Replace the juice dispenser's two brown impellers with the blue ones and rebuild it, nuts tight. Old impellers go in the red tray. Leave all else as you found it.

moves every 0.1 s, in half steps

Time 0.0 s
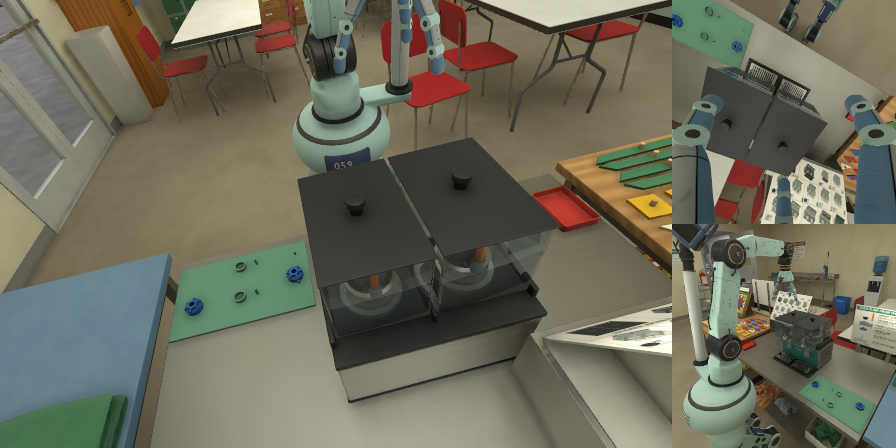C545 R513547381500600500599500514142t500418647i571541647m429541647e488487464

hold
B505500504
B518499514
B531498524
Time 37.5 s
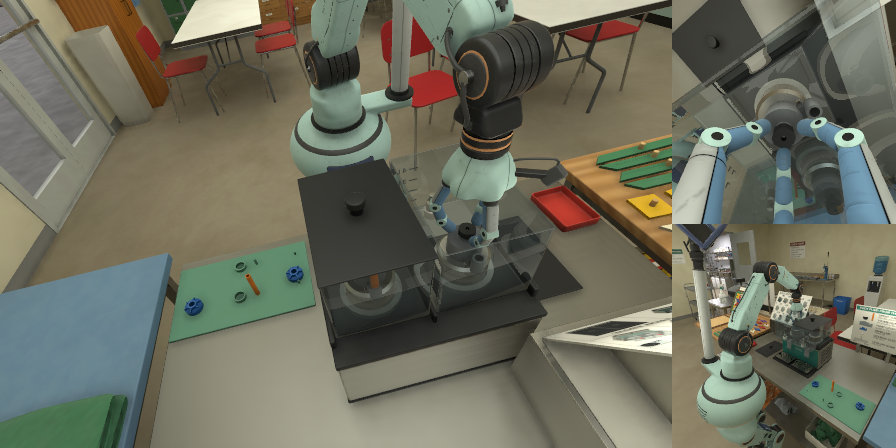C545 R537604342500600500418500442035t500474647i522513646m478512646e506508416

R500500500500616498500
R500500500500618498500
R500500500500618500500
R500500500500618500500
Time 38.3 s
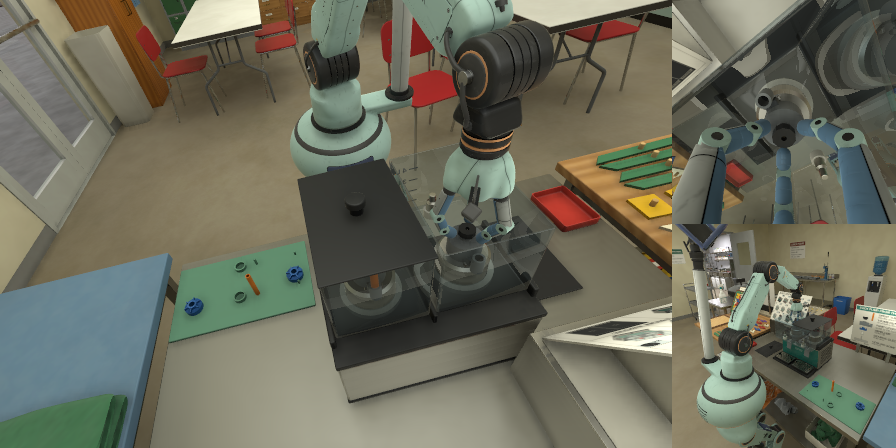C545 R537604342500600500439500580035t500474647i522513646m478512646e506508416

hold
hold
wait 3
R500502500
hold
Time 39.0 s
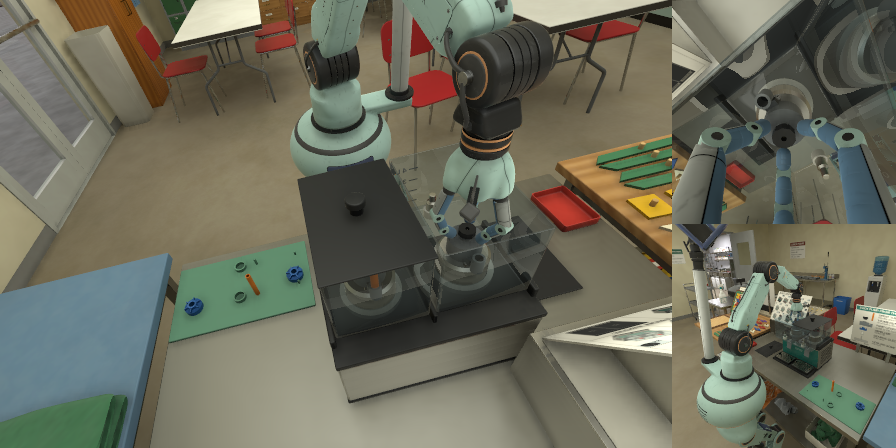C545 R537604342500600500440500580035t500474647i522513646m478512646e506508416

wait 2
Rt500505500i496497500m504498500
hold
Rt500505500i496497500m504498500
Rt500505500i496497500m504498500
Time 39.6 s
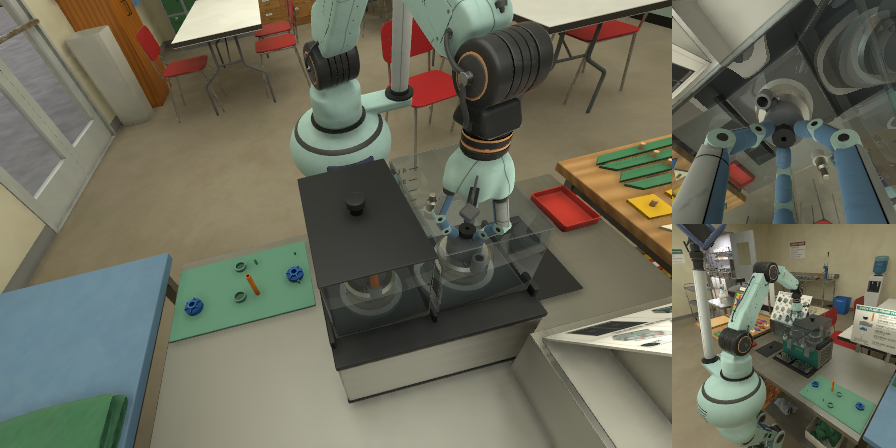C545 R537604342500600500440500580026t500479647i518511647m481511646e506508416

Rt500501500i496498500m504498500
Rt500501500i499500500m501500500
Rt500506497i494496497m506496497
Rt500512495i488493493m512493493
Rt500515493i484491490m517491490
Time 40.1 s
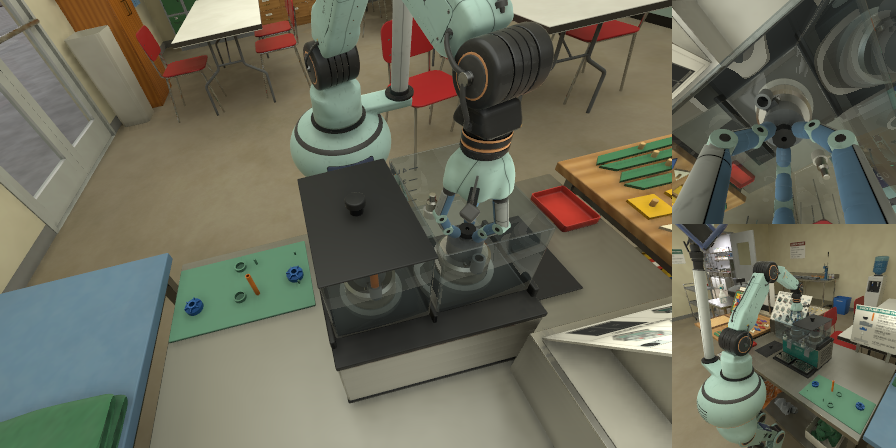C545 R537605342500600500440500580022t500481647i516509646m483509646e506508416

Ri484491491m516491491
R500498500500472500500t500513494
R500498500500426500500t500511495i487492493m513493493
R500498500500394500500t500509496i490493495m511495495
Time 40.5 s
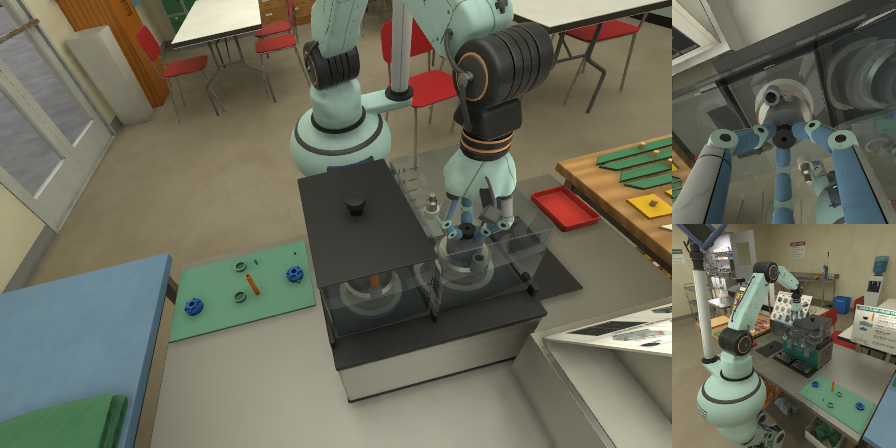C545 R537605342500600500415500553021t500482646i516510646m483509646e506508416

R500498500500382500500m512495495
R500498500500382500500t500511495i488491493m514494493
R498498500500382500500t500512494i486490492m516493492
R498498500500382500500t500513494i485490491
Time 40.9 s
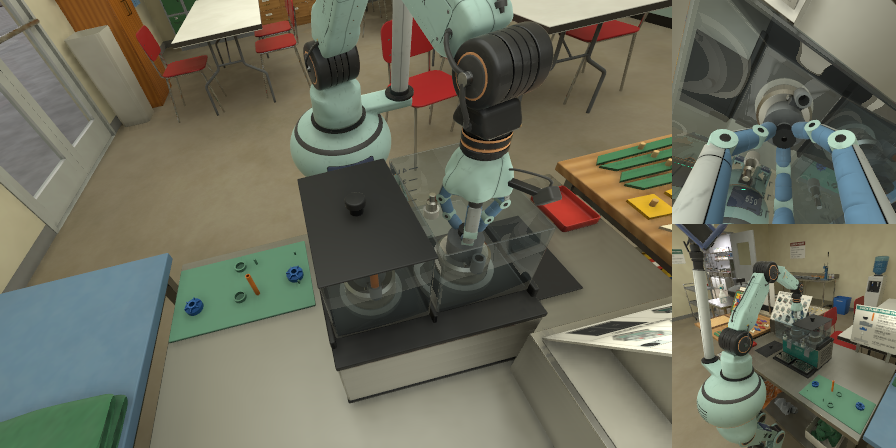C545 R537604342500600500406500467021t500482646i516509646m483509646e506508416

R500498500500382500500
R500498500500382500500
R500498500500382500500
R500498500498382500500
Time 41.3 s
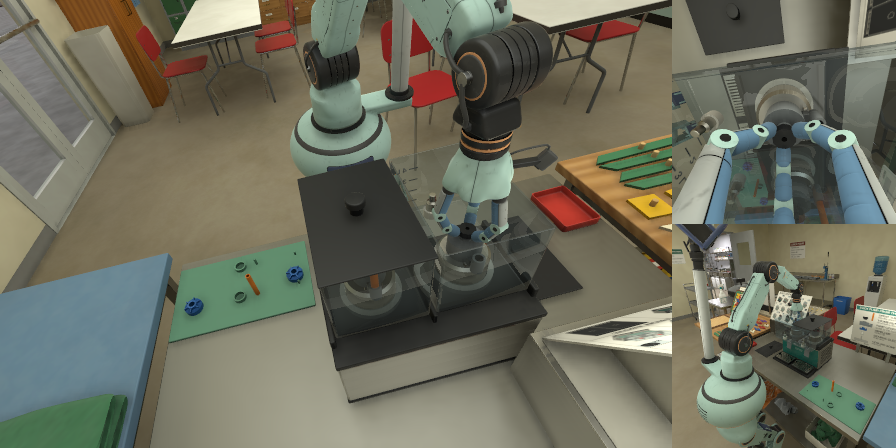C545 R537604342500600500467500405021t500482646i516510646m483509646e506508416

R500498498498382500500
R500498498500382502500
R500498500500380502500
R500498500500382500500
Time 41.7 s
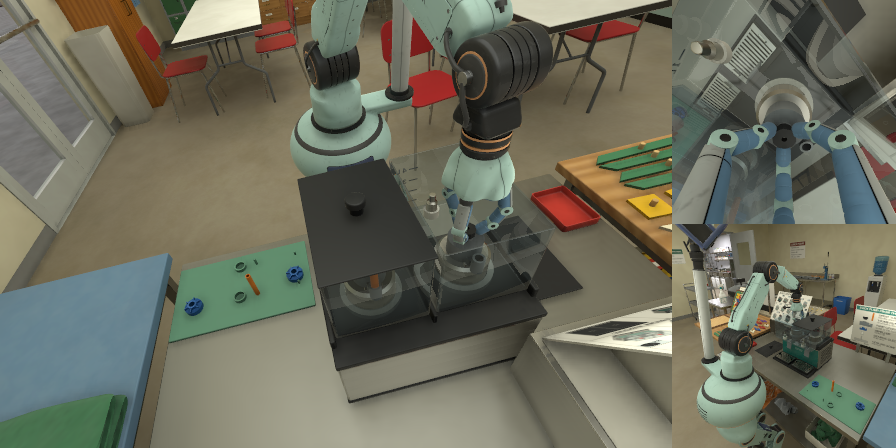C545 R537604342500600500554500416021t500482646i516509646m483509646e506508417

R500498500500384500500
R500498500500384502500
R500498500500382502500
R500498500500382500500
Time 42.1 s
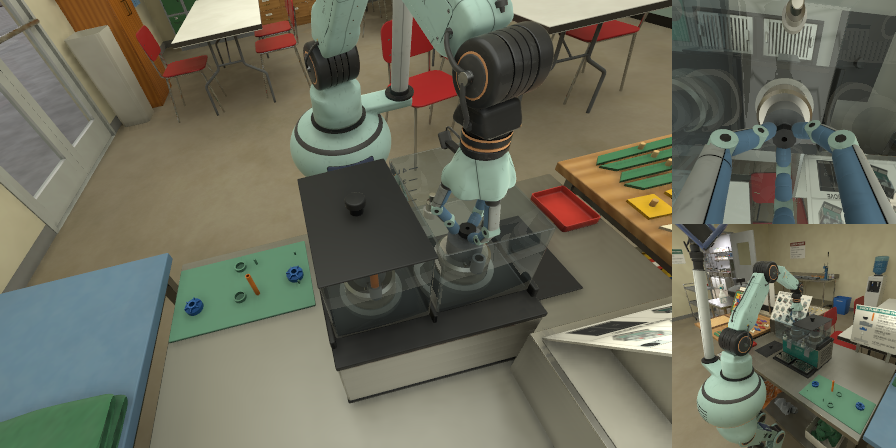C545 R537604342500600500599500489021t500482646i516510646m483509646e506508416

R500498500500382500500
R500498500500380500500i486489491m517494491
R502498500500380500500
R500498500500380500500
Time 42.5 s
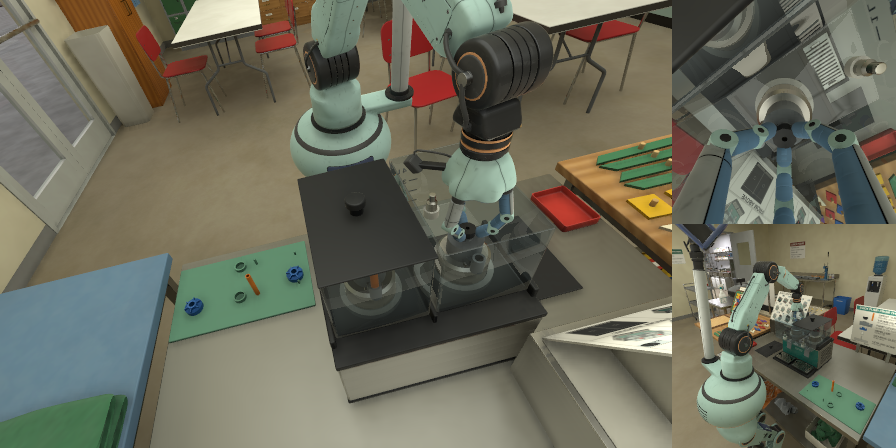C545 R537604342500600500570500571021t500482646i517509646m484510646e506508416

R500498502498384500500
R500498502498382500500i484490491m515493492
R500498502500382502500
R500498500500410502500
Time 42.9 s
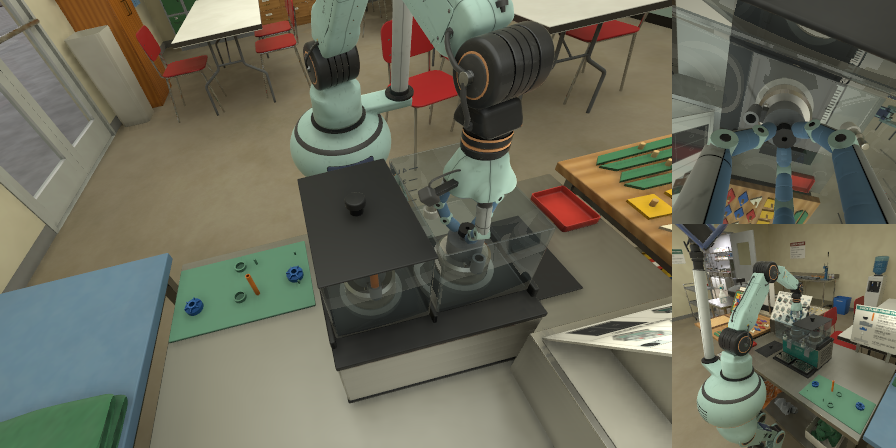C545 R537604342500600500492500600021t500482646i516509646m484509646e506508416

R500498500500456500500
Rt500510495i487491493m513494494
Rt500508496i489492494m511496495
hold
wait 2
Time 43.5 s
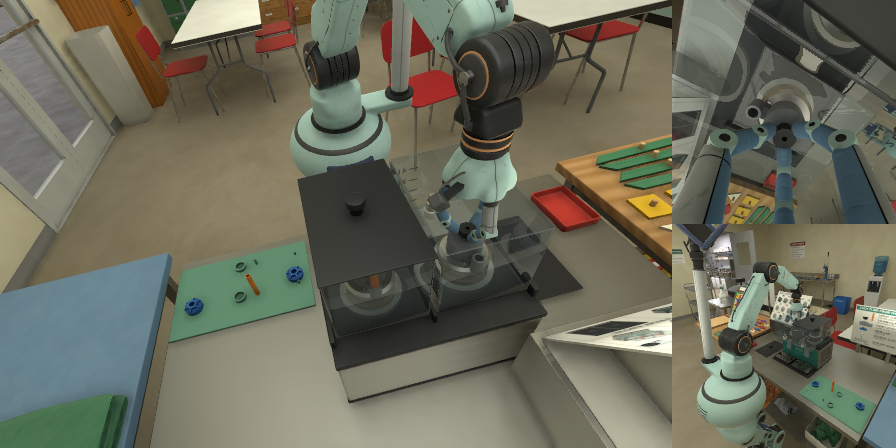C545 R537604342500600500481500598022t500481646i517509646m484510646e506508416

R498496500
hold
Rt500510496m512495495
Rt500511495i487491493m513494493
Rt500512495i485491492m515493493
Rt500510496i488492494m512494494
R500496500500502500500t500503499i496497498m504498498
R500498500500514500500t500499500i501500500m499501500
R498498500500552500500t500497500i503501500m497502500
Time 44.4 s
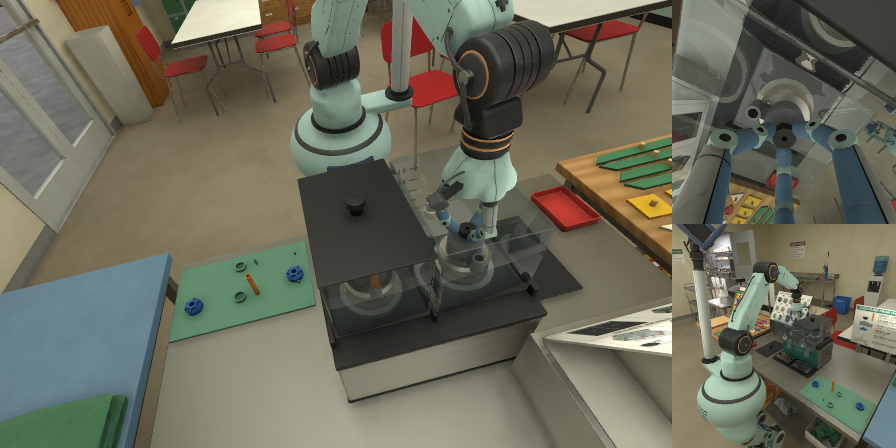C545 R537604342500600500485500599024t500480647i517509646m483510646e506508416

R498498500500590500500t500495500i504502500m496502500
R500500502500608500500
R502500502500616500500i502502500
R500500500500618498500t500499500
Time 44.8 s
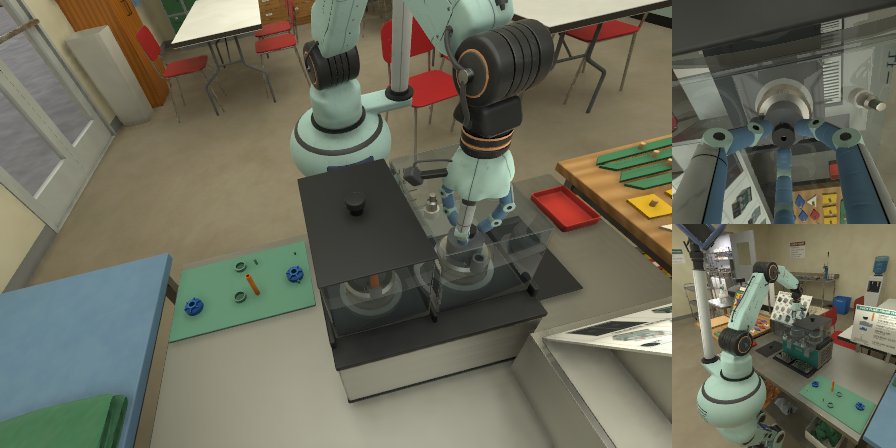C545 R537604342500600500558500582032t500476647i521511646m479512646e506508417

R500500500500618498500t500499500i501501500
R500500500500618500500m499500500
R500500500500620500500
R500500500500618500500
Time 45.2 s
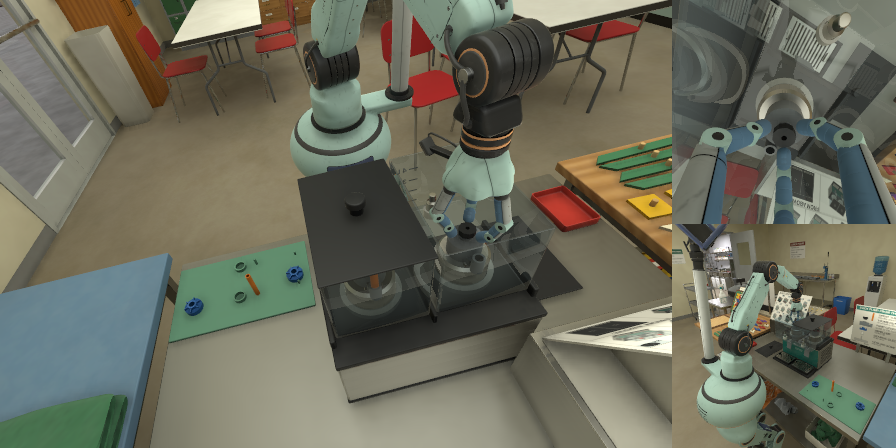C545 R537604342500600499600500505034t500475647i522512647m478512646e506508417

R500500500500618498500
R500500500500616498500
R500500500502618500500
R500500500502618500500
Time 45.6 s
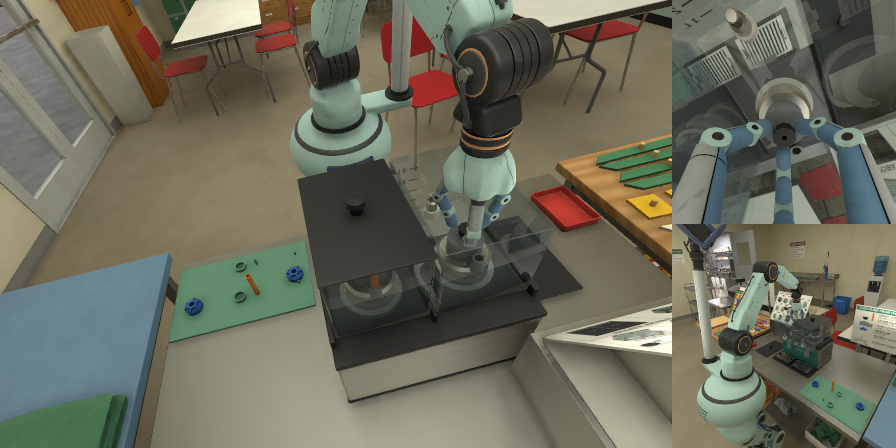C545 R537604342500600500566500425034t500475647i522512647m478512646e506508417

R500502500500618498500
R500500500498618498500
R500500500500616500500
R500500500500616500500
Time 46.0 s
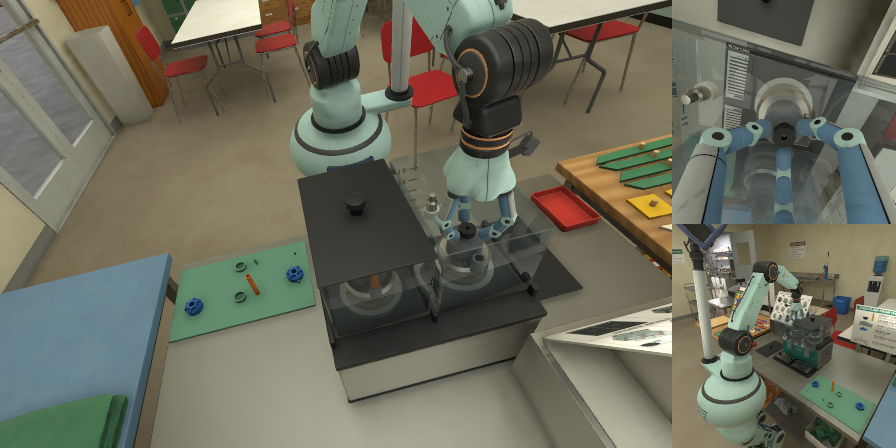C545 R537604342500600500483500401034t500475647i522512647m478512646e506508417

R500500498500618500500
R500500500500618498500
R500500500500618498500
R500500500500618500500
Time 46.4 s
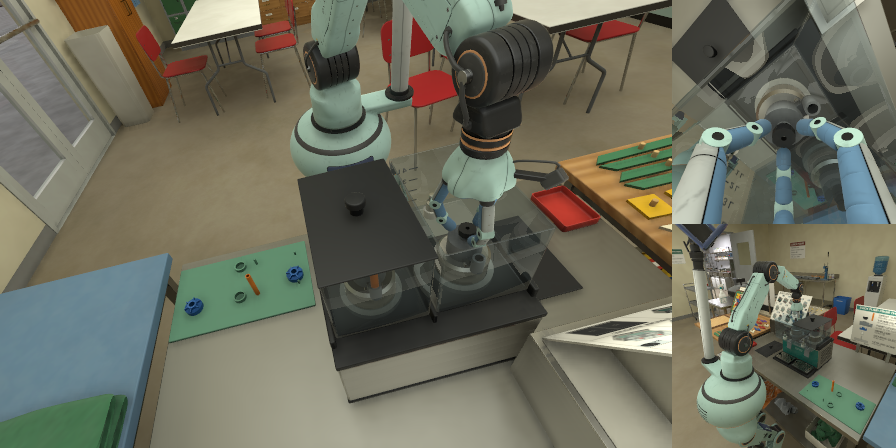C545 R537604342500600500412500452034t500475647i522512647m478512646e506508417

R500500500500618500500
R500500500500618500500
R500500500500616500500
R500500500500620500500
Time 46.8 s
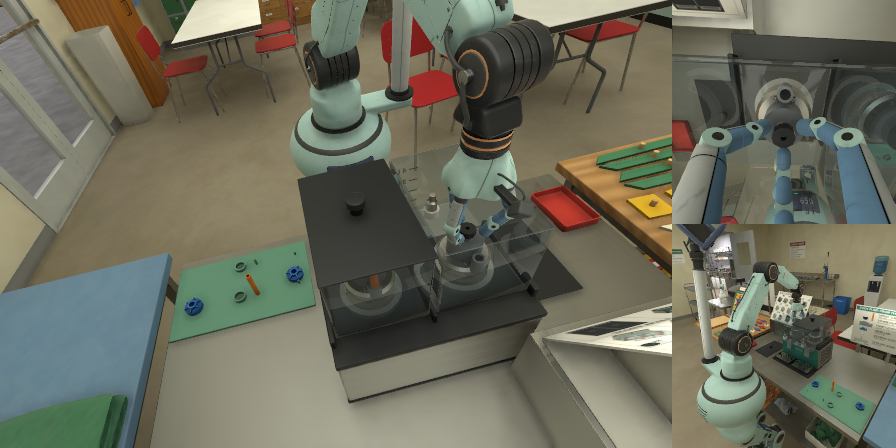C545 R537604342500600500407500538034t500475647i522512647m478512646e506508416

R500500500500612500500
R500500500500570500500
hold
hold
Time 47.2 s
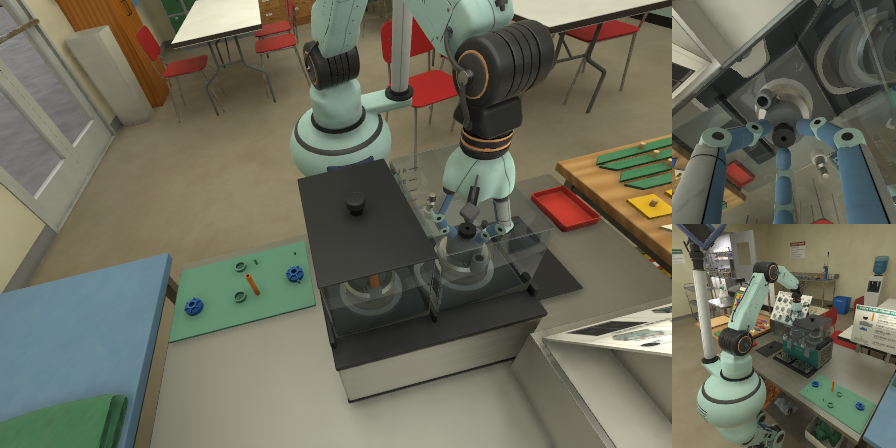C545 R537604342500600500440500580034t500475647i522512647m478512646e506508416

hold
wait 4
Rt500505500i496498500m504498500
hold
Rt500506500i496498500m504498500
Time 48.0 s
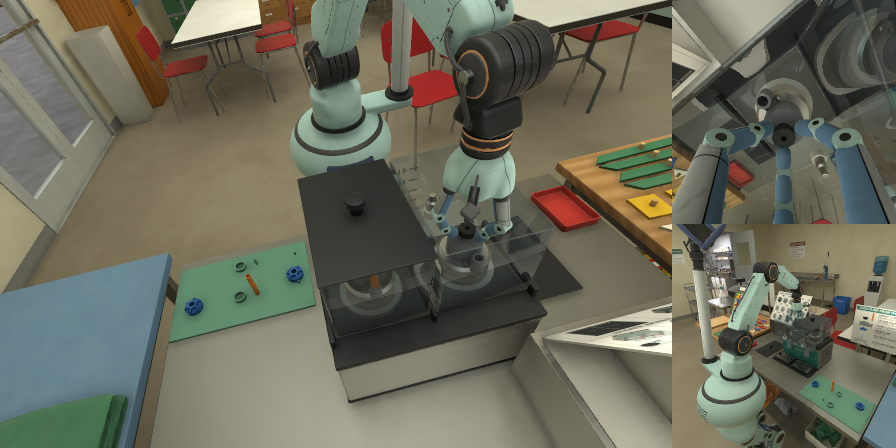C545 R537604342500600500439500580030t500477647i520511647m480511646e506508416

Rt500505500i496498500m504498500
Rt500501500i496498500m504498500
Rt500502499i498499499m501499499
Rt500507496i493496496m507496496
Rt500512494i487493493m513493493
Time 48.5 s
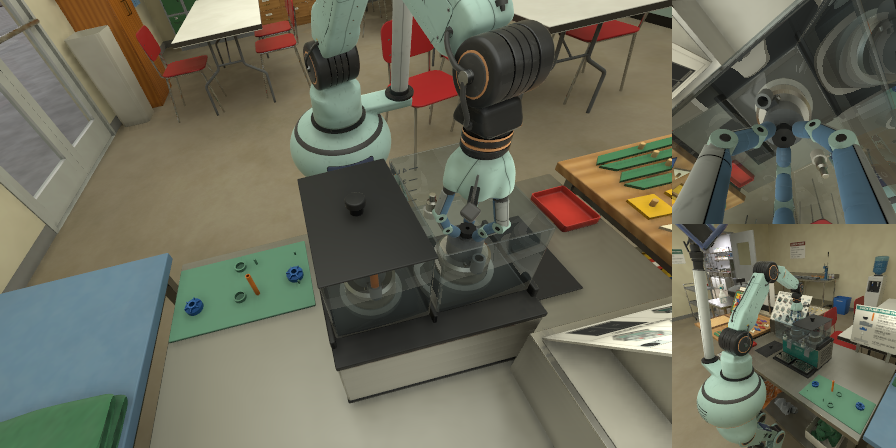C545 R537604342500600500439500580022t500481646i517509646m483510646e506508416

Rt500514493i484491491m516491491
R500500502
R500500502498474500500
R500498502500426500500m515491492
R500498502500394500500
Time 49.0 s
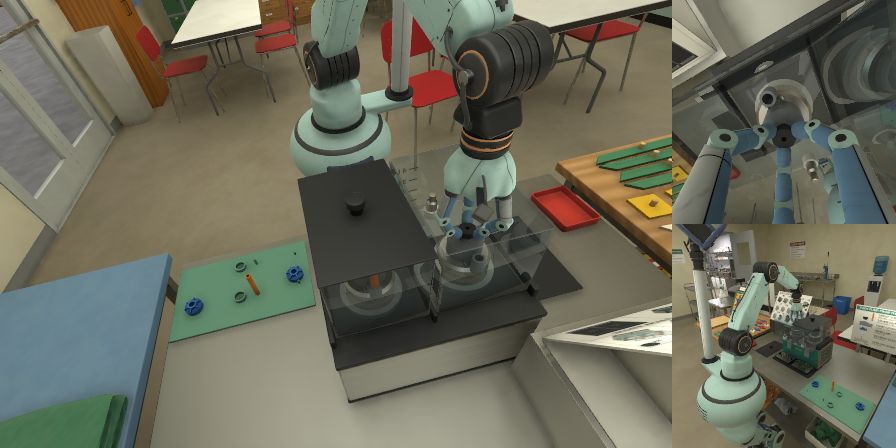C545 R537604342500600500421500562021t500482646i516509646m484509646e506508416

R500500500500382500500
R500498502500380500500
R500498502500384500500
R498500500500382500500
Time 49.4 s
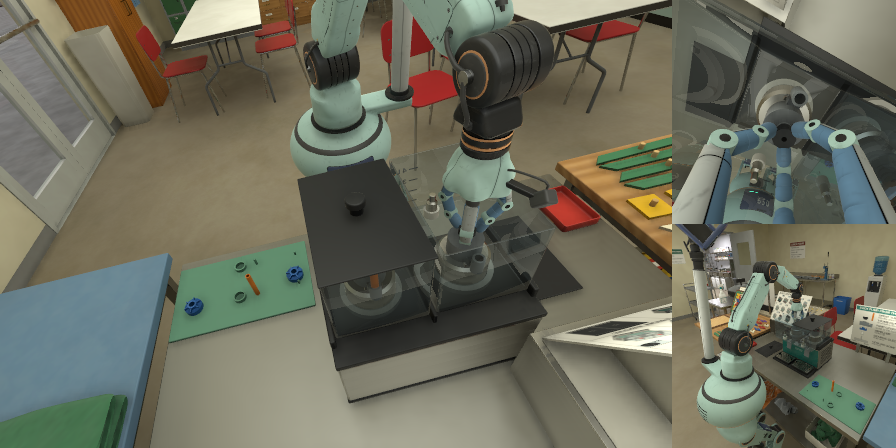C545 R537604342500600500403500477021t500482646i516509646m483509646e506508417

R498498500500382502500
R498498500500382502500
R498498500500382500500
R498498500500380500500
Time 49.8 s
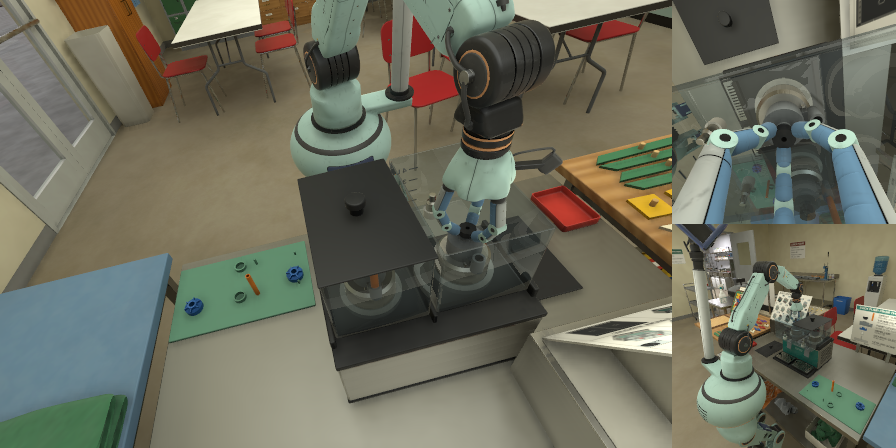C545 R537604342500600500456500410021t500482646i516509646m483509646e506508417

R498498500500380500500
R498498500500382500500
R500498498500384502500
R500498498500382502500
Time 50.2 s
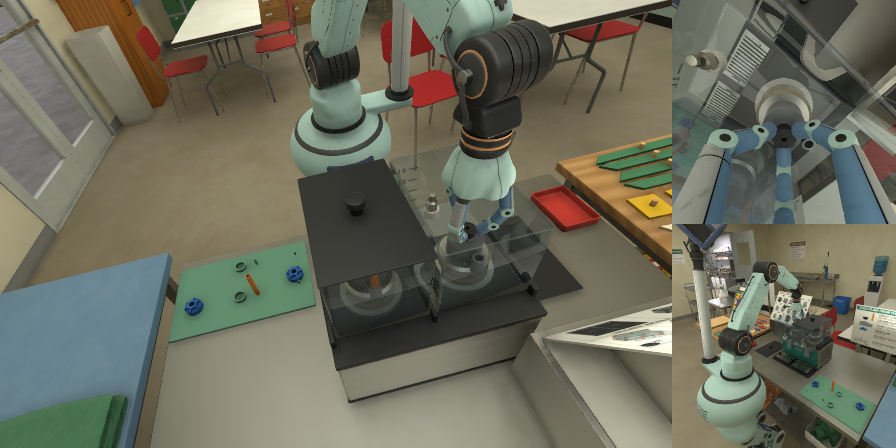C545 R537604342500600500544500410021t500482646i516509646m483509646e506508417

R500498498500382500500
R500498498500382500500
R500498498500382500500
R500498498500382500500
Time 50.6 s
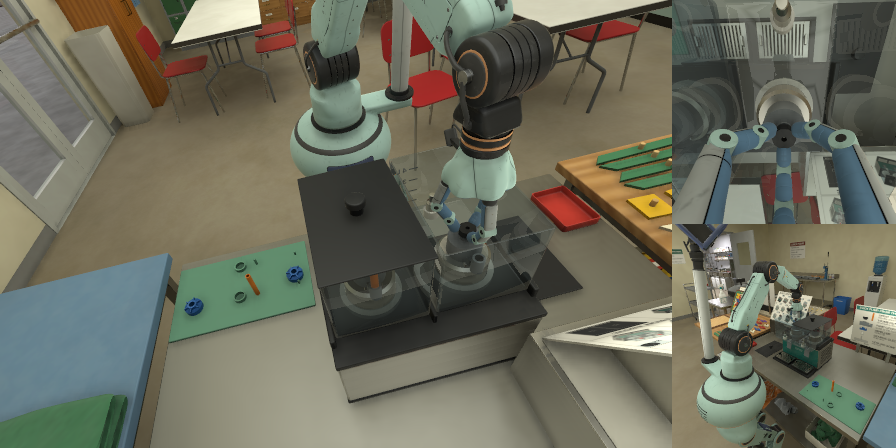C545 R537604342500600500598500478021t500482646i516509646m483509646e506508416

R500498498498382500500
R500498500498382500500
R502498500500382500500
R502498500500382502500
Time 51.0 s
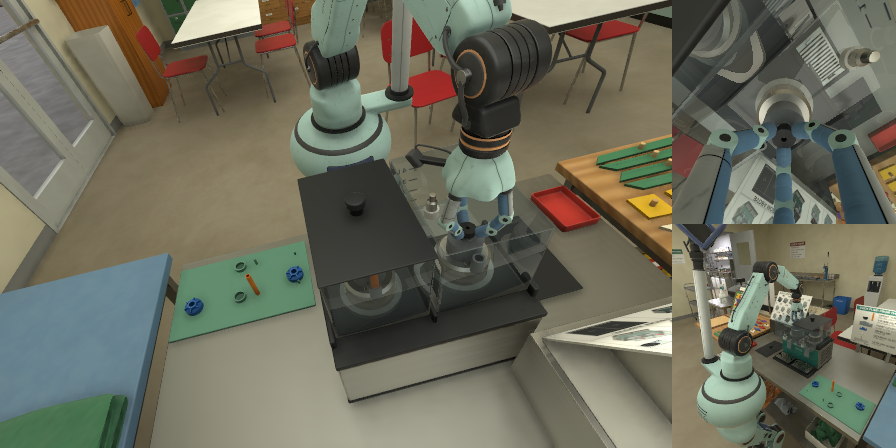C545 R537604342500600500579500562021t500482646i516509646m483509646e506508417

R502498500500380502500
R502498500500382500500
R500498500500382500500
R500498500500408500500
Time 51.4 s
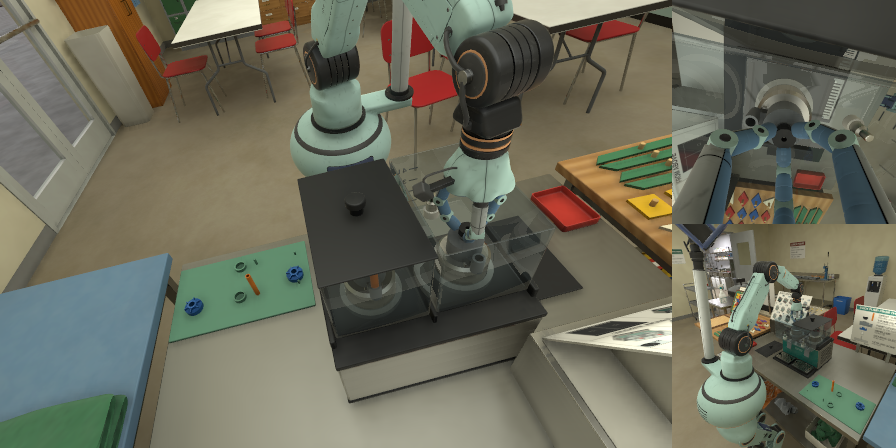C545 R537604342500600500500500600021t500482646i516509646m483509646e506508416

R502498502500456500500
hold
R500498502500498500500
hold
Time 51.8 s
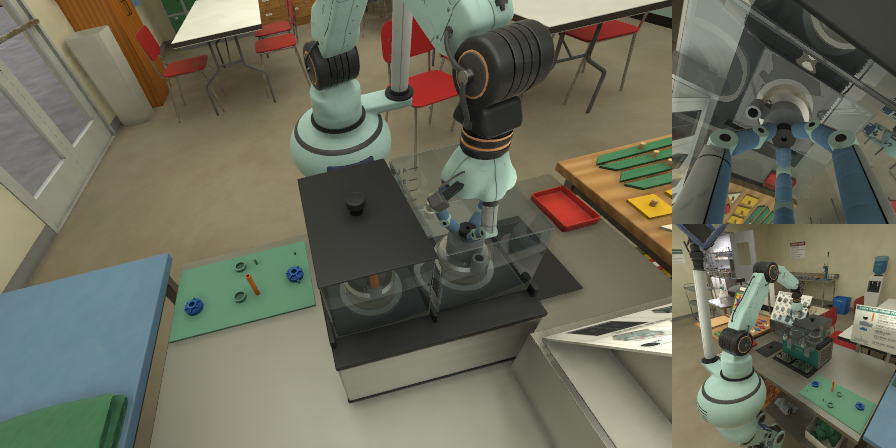C545 R537604342500600500480500598021t500482646i516509646m483509646e506508416

hold
R500498502500506500500t500506497i492496496m508495496
R500498502500516500500t500501500i499500500m501500500
R500498500500550500500t500498500i502501500m498501500
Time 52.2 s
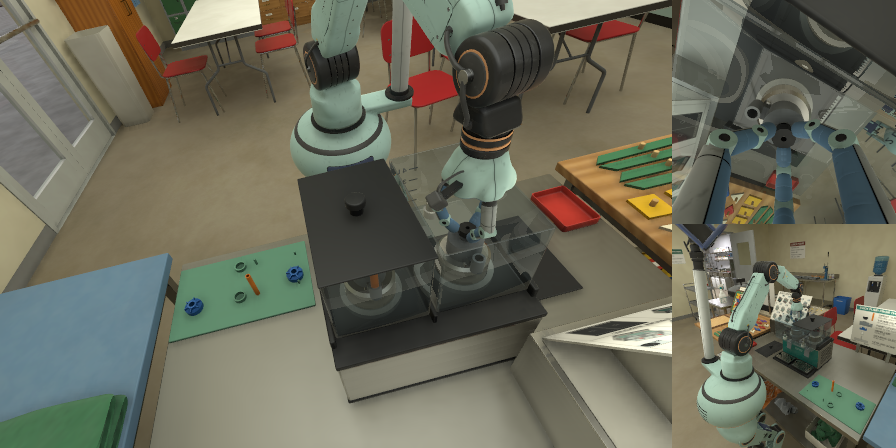C545 R537604342500600500486500599023t500481646i517509646m483510646e506508417

R500500500500588500500t500496500i503502500m496502500
R500500500500610498500i502502500
R500500500500616498500i502502500
R500500500500618500500t500498500
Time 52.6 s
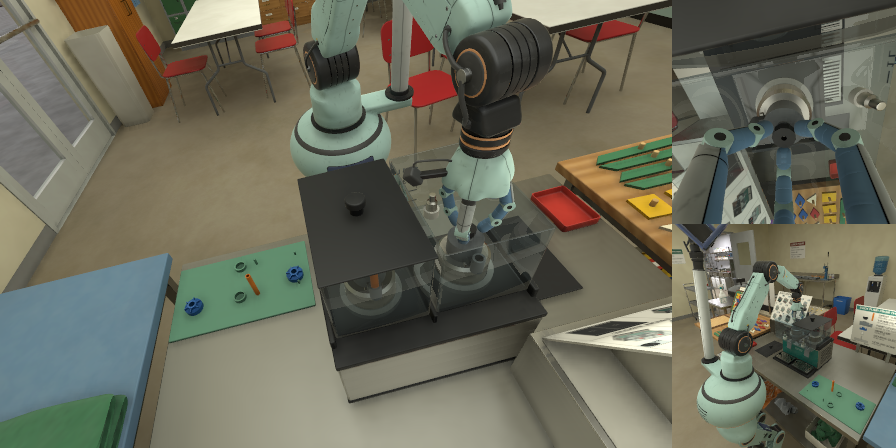C545 R537604342501600500558500582030t500477646i520511646m479512646e506508417

R500500500500620500500t500498500i502501500m499501500
R500500500500618500500i501501500
R500500500500620500500t500499500
R500500500500618500500
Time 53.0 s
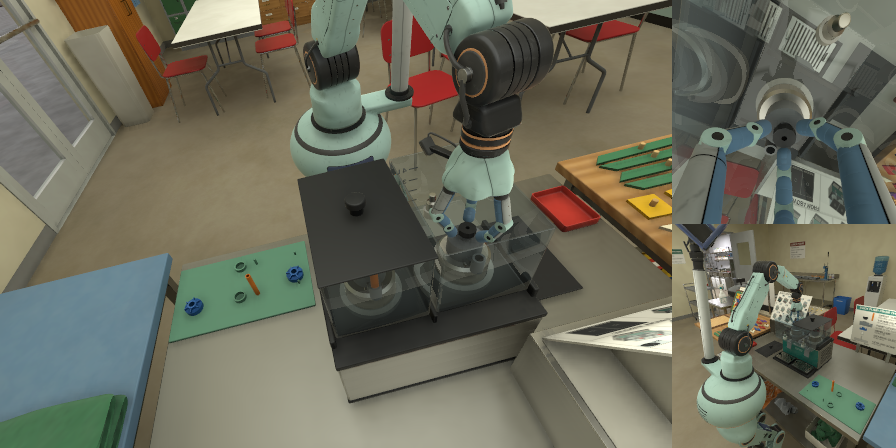C545 R537604342500600499600500505033t500475646i521512646m479512646e506508417

R500500500500616498500i501501500
R500500500500616498500
R500500500502618500500
R500500500502616500500
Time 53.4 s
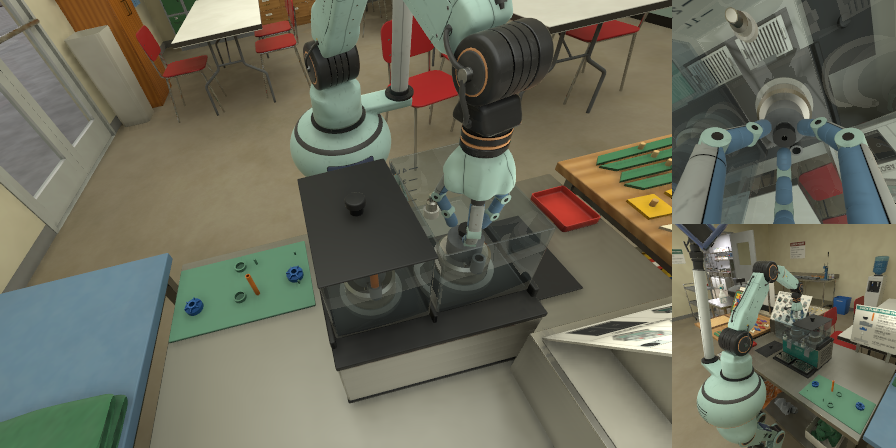C545 R537604342500600500566500425034t500475646i522513646m479512646e506508417

R500500500500618498500
R500500500498618498500
R500500500500618500500
R500500500500618500500
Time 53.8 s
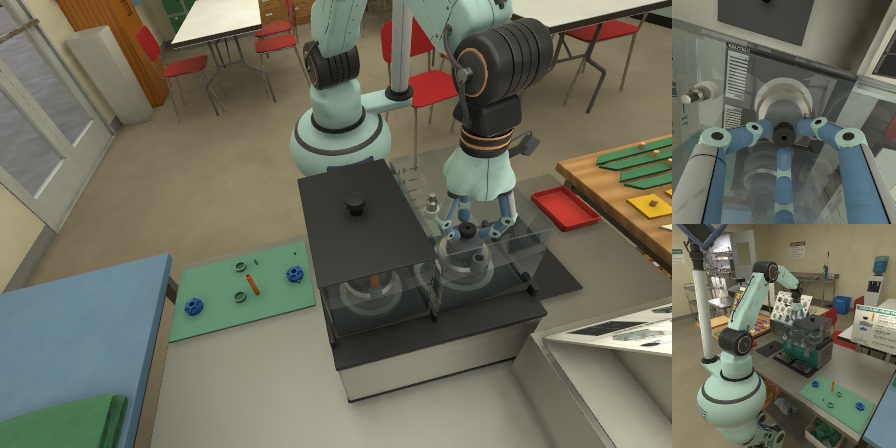C545 R537604342500600500483500401034t500475646i522513646m479512646e506508417

R500500500500618500500
R500500500500618498500
R500500500500618498500
R500500500500618500500
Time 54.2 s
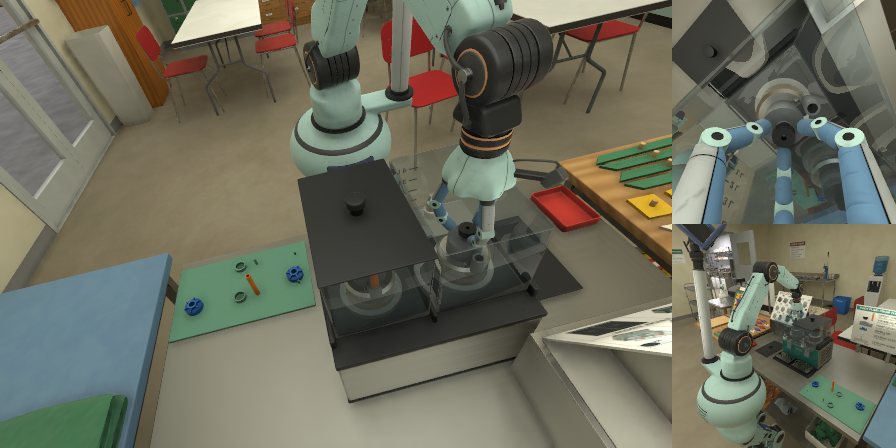C545 R537604342500600500412500452035t500475646i522513646m479512646e506508417

R500500500500618500500
R500500500500618500500
R500500500500618500500
R500500500500618500500
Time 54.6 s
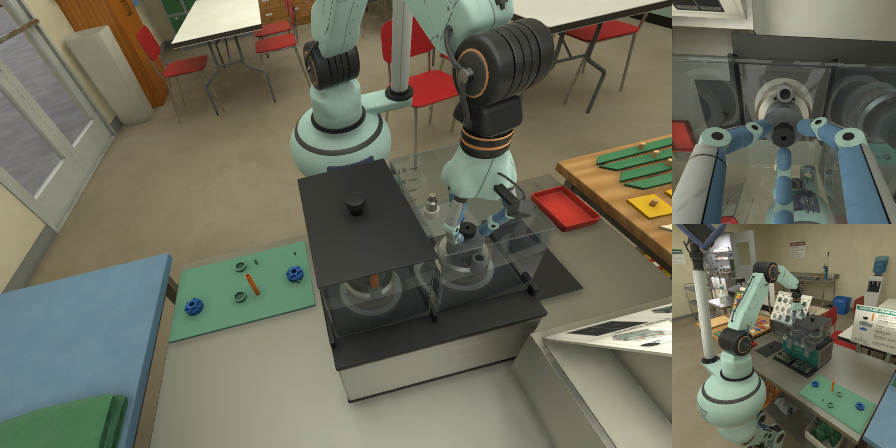C545 R537604342500600500407500538035t500475646i522513646m479512646e506508417

R500500500500612500500
R500500500500568500500
hold
hold
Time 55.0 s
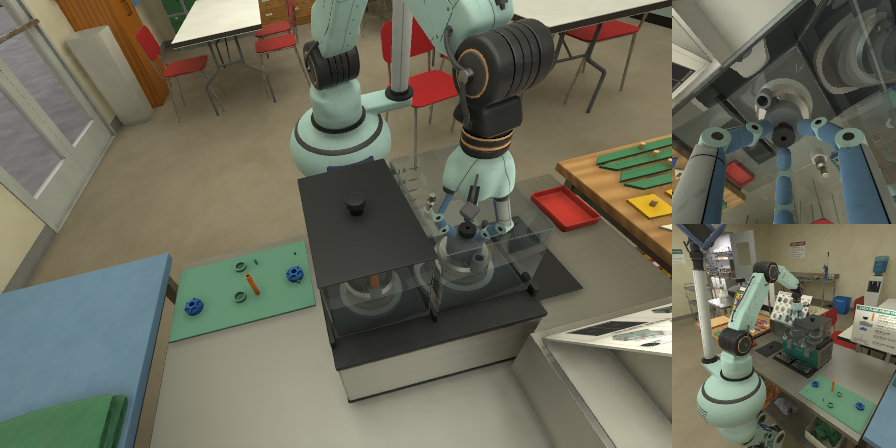C545 R537604342500600500440500580034t500475646i522513646m479512646e506508416

hold
Rt500504500i496498500m503498500
hold
Rt500504500i496498500m503498500
Rt500504500i496498500m503498500
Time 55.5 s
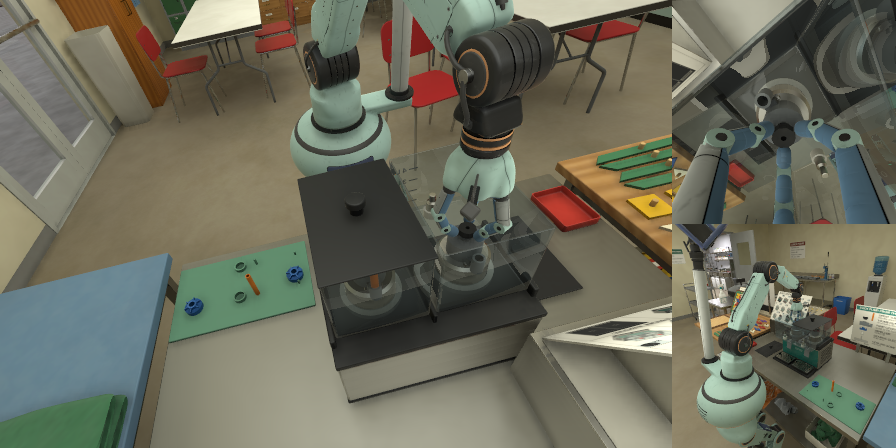C545 R537604342500600500440500580027t500479646i519511646m481511646e506508416

Rt500504500i496498500m503498500
Rt500499500i496497500m501500500
Rt500503499i497498499m503498499
Rt500508496i491495495m509495495
Rt500510496i489494494m512493494
Rm511494495
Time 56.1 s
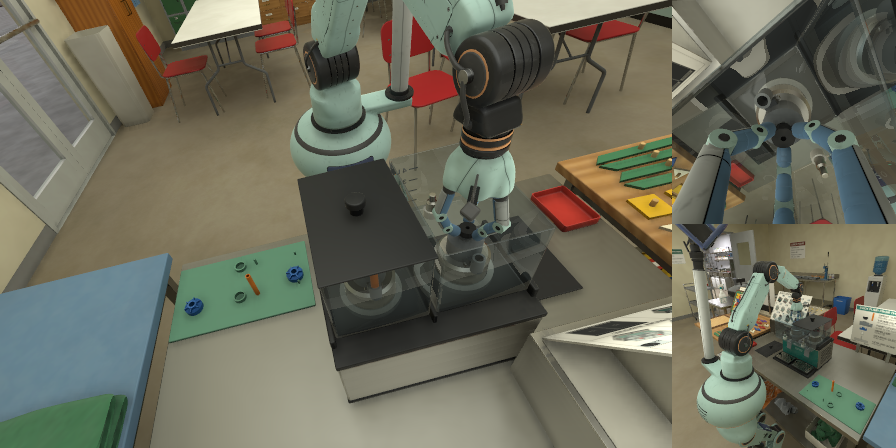C545 R537604342500600500439500580022t500481646i516510646m483510646e506508416

R500500500498474500500
R500500500498426500500t500509496i490493494m510493495
R500498500500394500500
R500498500502384500500t500510496i489492494m512493494
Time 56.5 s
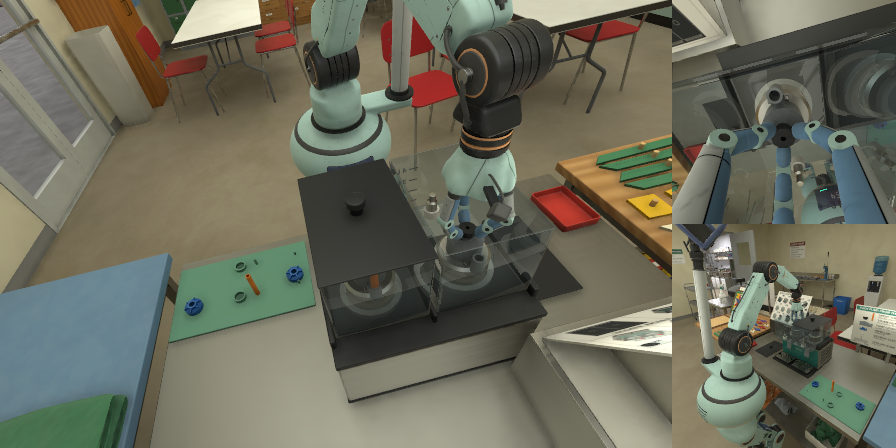C545 R537604342500600499410500543022t500481646i515510646m483509646e506508417

R500500500500382500500t500511495i488491493m514493493
R500500502500384500500t500513494i487490492m515492492
R500498502500382502500
R500498500500382502500i486490492
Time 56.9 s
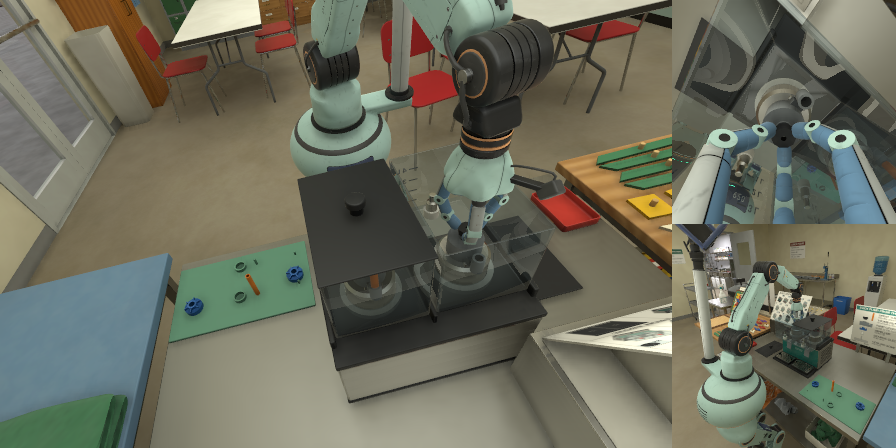C545 R537604342500600500410500456021t500481646i516510646m484510646e506508417

R500498500500382500500
R500498500500380500500
R500498500500380500500
R500498500500382500500
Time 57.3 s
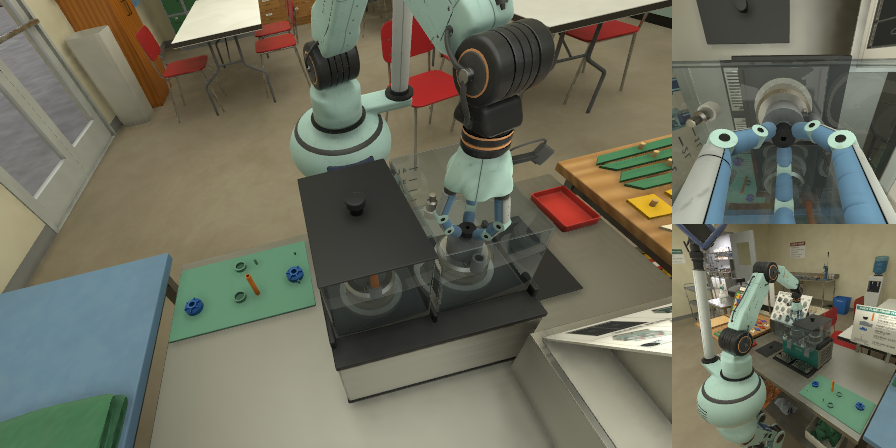C545 R537604342500600500478500402021t500481646i516510646m484510646e506508417

R500498500500384500500
R500498500500382502500
R500498500500382502500
R500498500500382500500
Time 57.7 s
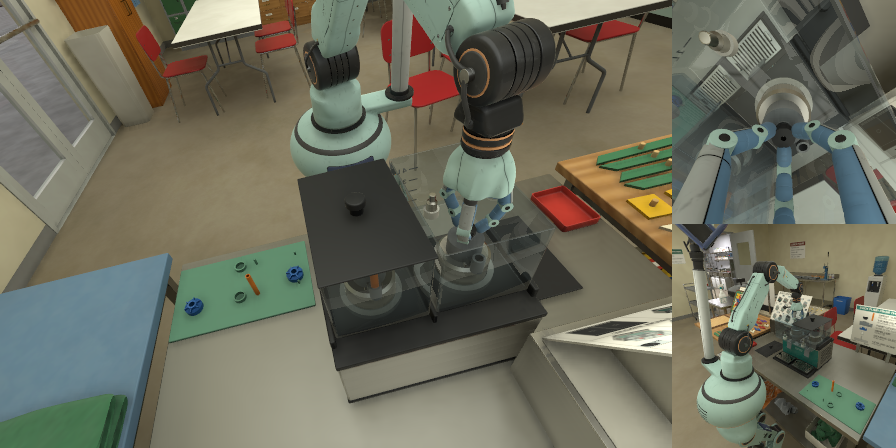C545 R537604342500600500562500422021t500481646i515510646m484509646e506508417

R498498500500382500500
R498498500500382500500
R500498500500382500500i486489492m513490493
R500498500500382502500
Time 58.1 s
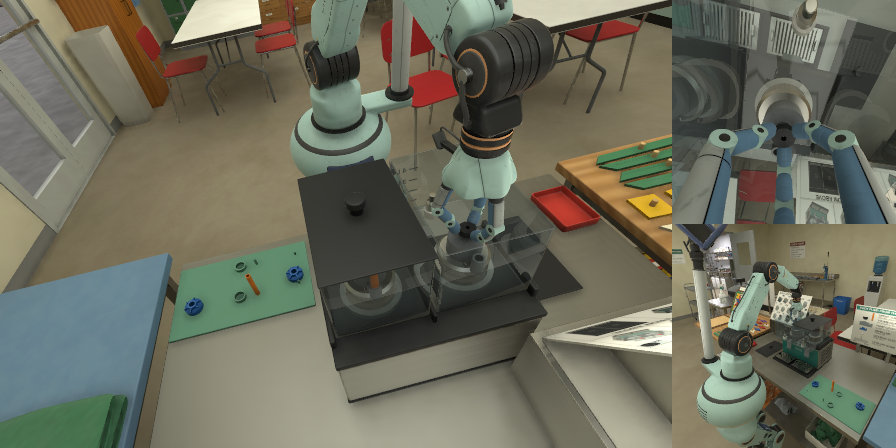C545 R537604342501600500600499500021t500481646i516510646m484509646e506508417

R500498500498382502500
R500498500500382500500
R500498498500382500500
R500498498500380500500
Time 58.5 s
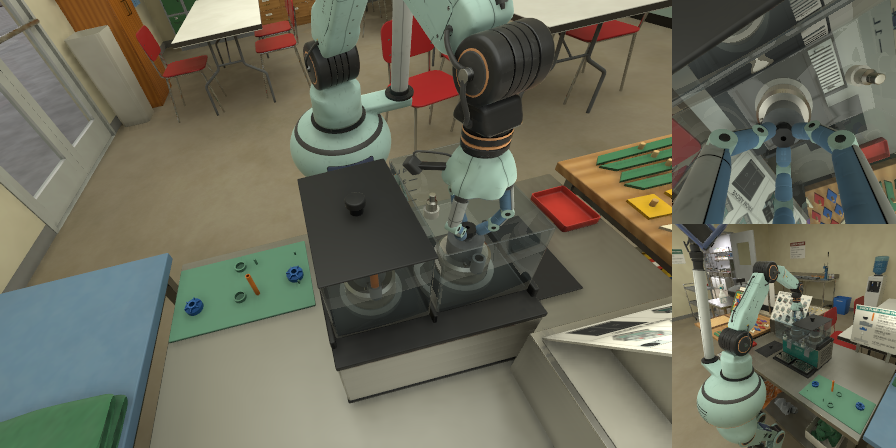C545 R537604342500600500562500578021t500481646i515510646m483509646e506508417

R500498500500382500500
R500500500500382500500
R500498500498408500500
R500498500498456500500
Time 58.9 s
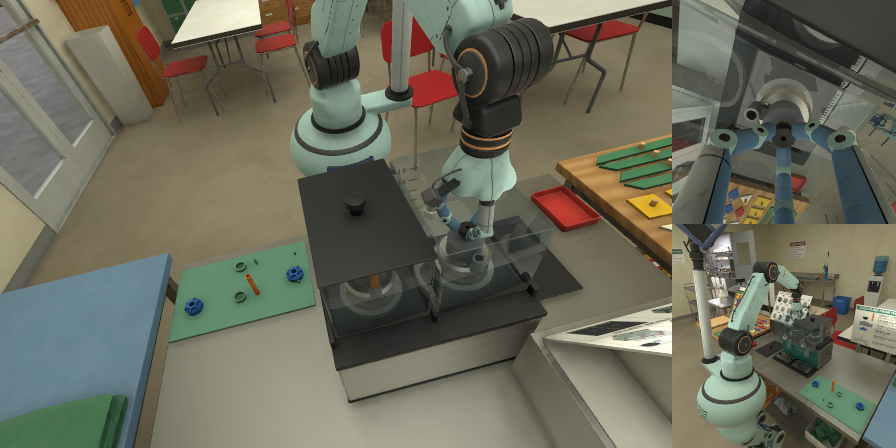C545 R537604342500600500486500599021t500481646i515510646m483509646e506508417

hold
Ri487488491m514491492
hold
hold
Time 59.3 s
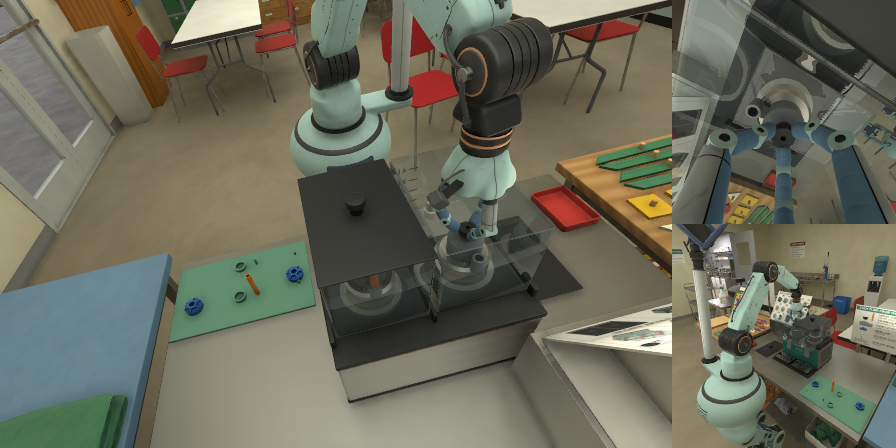C545 R537604342500600499480501598021t500481646i515509646m483509646e506508417

hold
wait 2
R502498498500504500500t500506497i493494496m507495496
R502498498500514500500t500501500i499500500m501500500
R500498500500550500500t500498500i502501500m498501500
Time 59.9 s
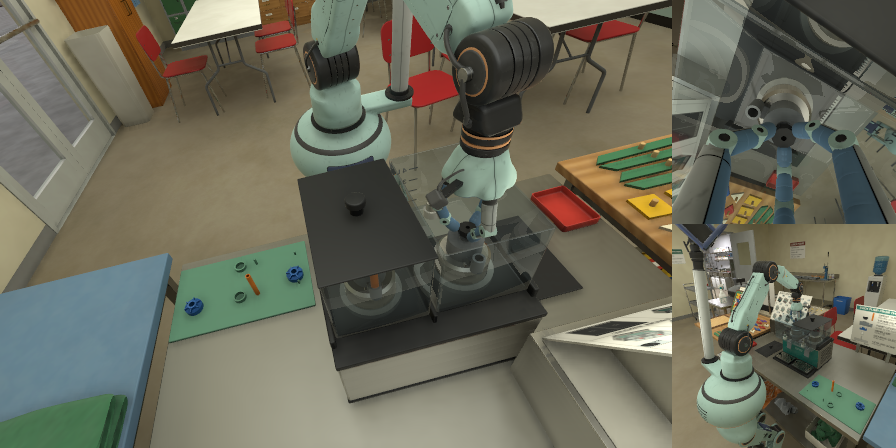C545 R537603342500600499485501599023t500481646i517510646m483510646e506508417

R500498500500588500500t500496500i503502500m496501500
R500498500500608500500t500496500
R500500500500614498500t500497500i502501500
R500502500500616498500t500498500i502501500m498501500
